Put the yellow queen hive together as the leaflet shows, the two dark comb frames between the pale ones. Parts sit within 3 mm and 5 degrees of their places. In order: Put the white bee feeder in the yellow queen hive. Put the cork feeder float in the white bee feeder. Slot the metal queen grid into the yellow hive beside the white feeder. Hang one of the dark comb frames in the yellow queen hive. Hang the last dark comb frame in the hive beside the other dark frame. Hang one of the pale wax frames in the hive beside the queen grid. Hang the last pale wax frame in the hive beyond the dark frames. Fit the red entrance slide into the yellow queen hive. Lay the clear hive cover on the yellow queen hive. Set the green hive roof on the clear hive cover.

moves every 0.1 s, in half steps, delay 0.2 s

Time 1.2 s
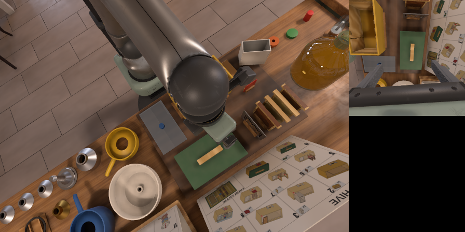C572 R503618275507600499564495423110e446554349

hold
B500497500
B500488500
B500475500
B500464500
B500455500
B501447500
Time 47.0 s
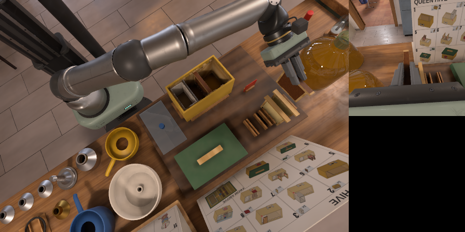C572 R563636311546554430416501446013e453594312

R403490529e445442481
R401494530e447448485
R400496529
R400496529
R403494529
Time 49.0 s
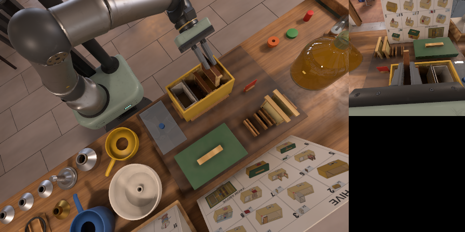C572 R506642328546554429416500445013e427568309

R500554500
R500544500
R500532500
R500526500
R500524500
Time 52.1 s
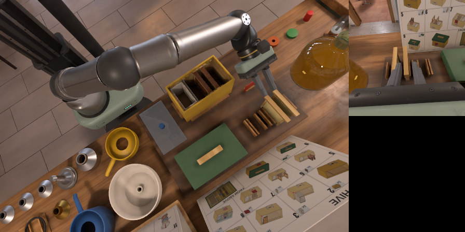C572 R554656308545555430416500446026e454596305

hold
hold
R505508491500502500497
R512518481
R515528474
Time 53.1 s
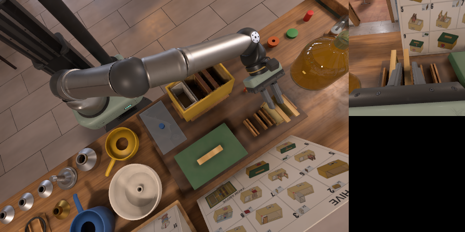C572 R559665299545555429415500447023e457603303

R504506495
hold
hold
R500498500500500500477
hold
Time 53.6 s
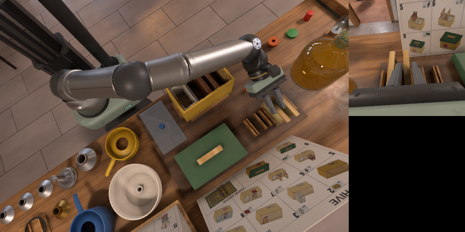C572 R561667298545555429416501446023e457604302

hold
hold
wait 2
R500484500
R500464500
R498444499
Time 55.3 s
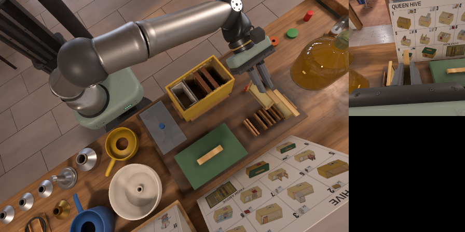C572 R538634305546554430416501446013e435576302

R403494532
R404494533
R406496531
R414498528e435466523
R424502526e442472524
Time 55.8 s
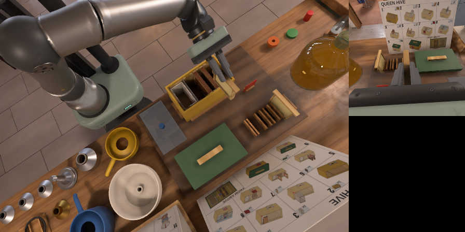C572 R511631314546554430416500445013e415562307

R439510521e457480521
R454518516500500500500e474488514
R475522507
R490518505
R499512502
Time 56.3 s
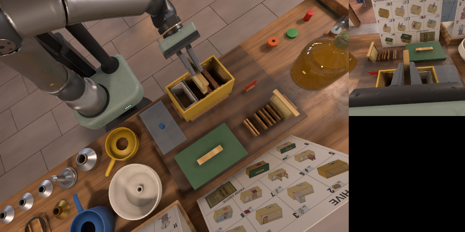C572 R494634319546554430416500445013e405558312

hold
hold
R500516500
R500532497
R501548498
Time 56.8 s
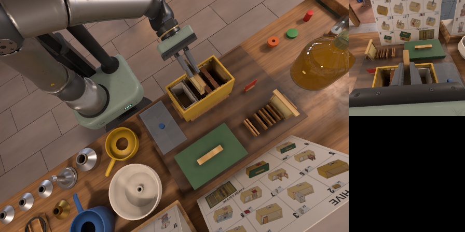C572 R493636320546554430416500446013e407559311

R500558500502500501500
R500562500
R500554500
R500544500
R500532500
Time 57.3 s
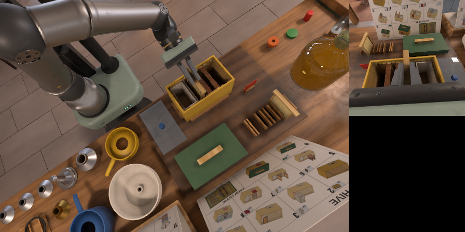C572 R493651319545555430416500446013e419564308

R500526500e524516491
R500524500e524514491
R500520500e518512495
R500516500
R500510500
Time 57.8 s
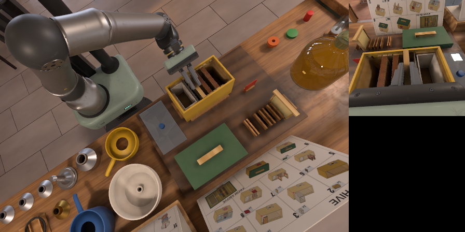C572 R494659319545555430416500446013e426568306

hold
hold
R500500500500500500510
R500500500500500500504
R500498500
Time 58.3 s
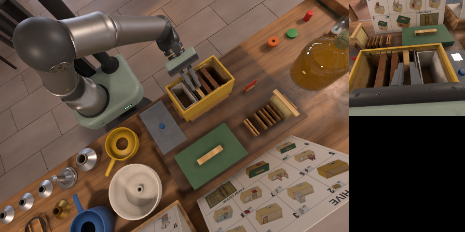C572 R494661320545555430416500446015e426569306

R498484499
R500468500
R506464500
R517468499
R540478498
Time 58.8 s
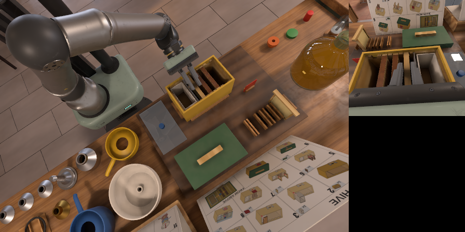C572 R494656320545555430416500446017e422566307

R562488496498500499503
R583496496
R595500495
R600502495e560548492
R600500495e561550495
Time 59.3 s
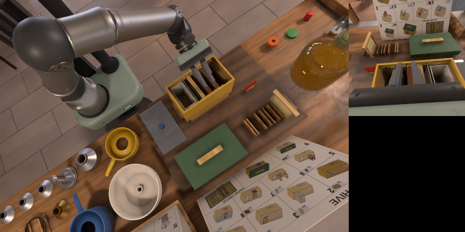C572 R510652319545555430416500446020e431572306

R602502494
R602502494501500498504
R602502496
R599502494498498499500
R591506490
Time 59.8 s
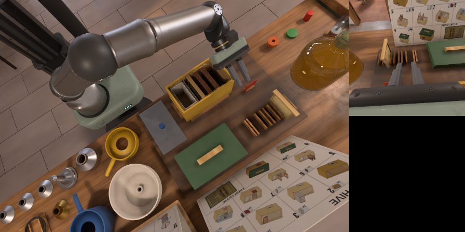C572 R538653317544555430415500447024e448587307

R580510488
R563516483
R546518482
R527516484
R513512488
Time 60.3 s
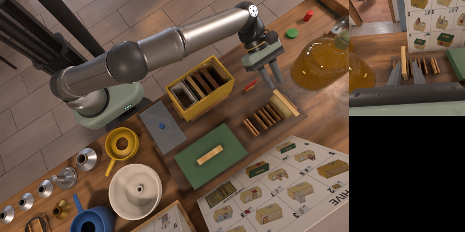C572 R560656314545555429416500446024e458601312

R507506492
hold
hold
hold
R505510491
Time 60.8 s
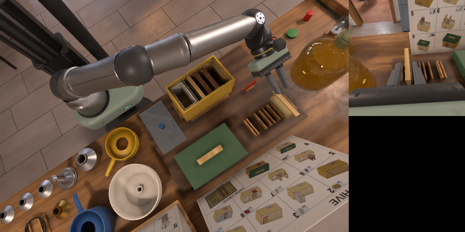C572 R562658311545554430416500446024e459602311

R512520484
R517528475
R518530473500500500497
R517528475500500500497
R513522479
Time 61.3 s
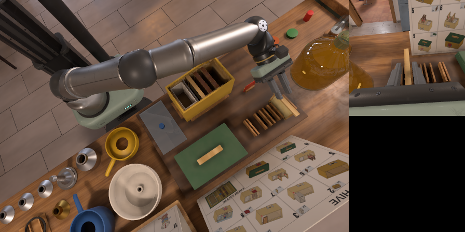C572 R566663306545555430416500446021e461607310

R509514484
R506512490
hold
hold
R500498500500500500479
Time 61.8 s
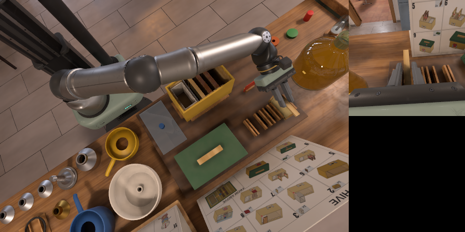C572 R568667303545555429416500446021e462610309

R500500500
hold
hold
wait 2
R500482500
R500462500
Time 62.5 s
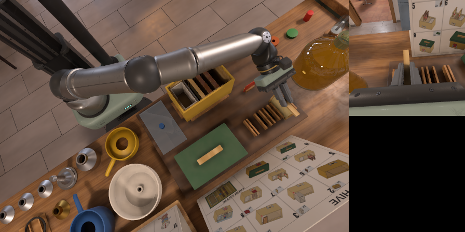C572 R568667303545554429416500446013e462610309

R500444500
R497432500
R482420508
R464416519
R445428529
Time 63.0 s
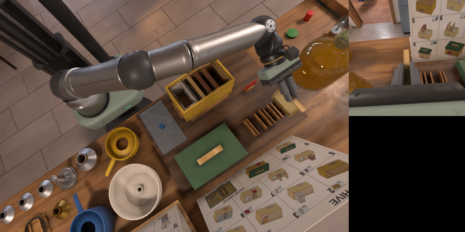C572 R567651303545555430416500446013e458602309

R429446536e454438489
R419462543
R415474545
R411480547
R411484547
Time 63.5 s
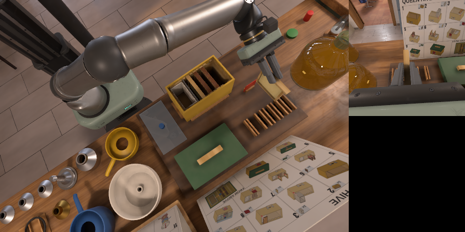C572 R547637314546554430416500445013e445585308

R411486547
R412486545
R419488543
R427494540e466472508
R441506531
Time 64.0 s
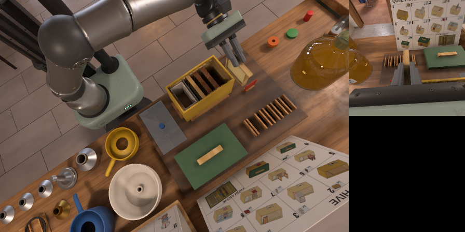C572 R522632327546554430416500445013e431571311

R457516521
R477518514500500500500
R490518505
R497512500
hold
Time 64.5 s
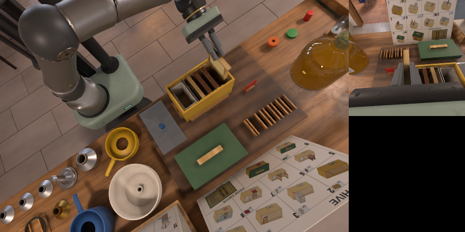C572 R512635332546554429416500446013e428569312

hold
hold
R502516501
R502534501
R502550501
R500558500502500501500
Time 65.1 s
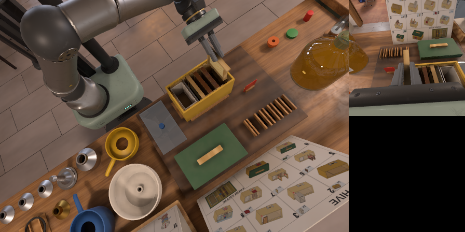C572 R512639332546554430416500446013e430570312

R500560500
R500554500
R500542500e524522497
R500532500e520518496
R500526500e515514498
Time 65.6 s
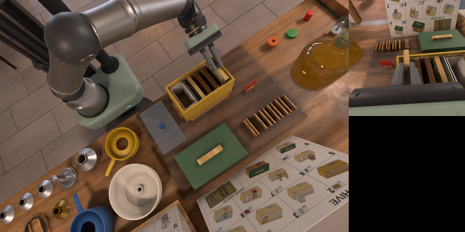C572 R512654332545555430416500446013e438576312

R500524500
R500522500
R499516502
R500510500
hold
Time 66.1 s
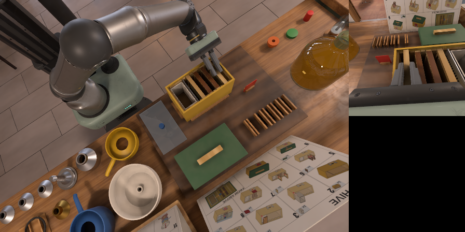C572 R512660332545555430416500446013e441579312

hold
R500500500500500500510
R500500500500500500504
R502498501
R502482501
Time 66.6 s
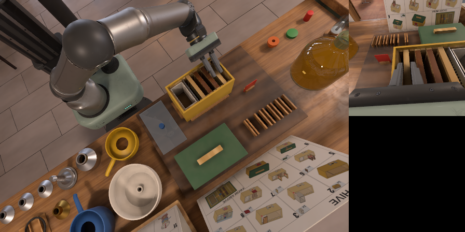C572 R512661332545555429416500446022e441579312

R500466500500500500504
R507462501
R523466501500500500519
R549474505
R574484509503500500518
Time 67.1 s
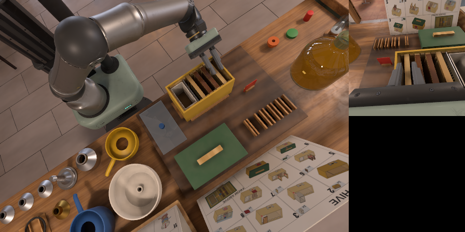C572 R514654332545555430416500446034e439577312

R591502508
R592520504500498500506
R575548500500498500500
R551568494e544558501
R526570491
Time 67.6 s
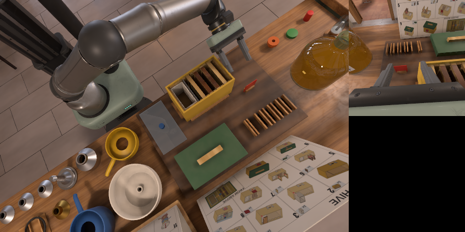C572 R535655334545556430416500446061e451589316

R511560491
R504542495
R503528497
R501512498
hold
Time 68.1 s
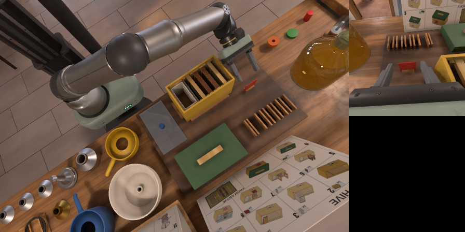C572 R541670332545556430416500445061e456598316

hold
R502512494502500501497
R505522488502502501496
R508526485
R508524488
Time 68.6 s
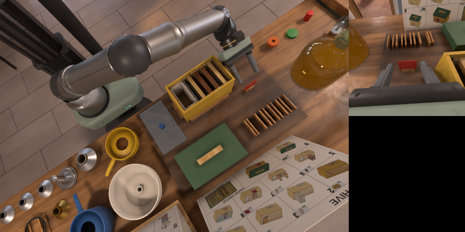C572 R541673331545556431416500445057e457599315

R506520490
R504514493
R503506497
hold
R500500500
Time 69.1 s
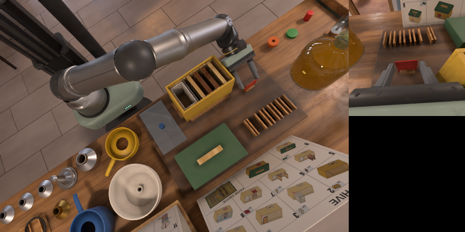C572 R543678328545556430416500446057e459602314

R500500500500500500482
hold
hold
hold
hold
